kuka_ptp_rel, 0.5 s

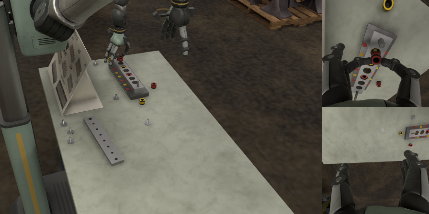R joints -36 138 48 111 -76 35 59, 487 -274 417, 0 0 -100, 0 100 0, 126, tips 0 -75 145, 23 74 147, 0 74 147, -23 74 147. L joints 89 48 -117 111 -64 -10 -10, 447 252 90, 0 0 -100, 94 33 0, 18, tips 0 21 129, 23 -78 145, 0 -15 130, -23 -78 145. Torso joints 880. Base. Camera -77 -1306 1008, 36 71 -60, 91 -41 6

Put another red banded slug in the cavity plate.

L: PTP_REL {A1 -0.52, A2 -0.05, A3 -0.15, A4 -0.14, A5 0.53, A6 -0.83, A7 -0.20}
L: GRIP(3.9)
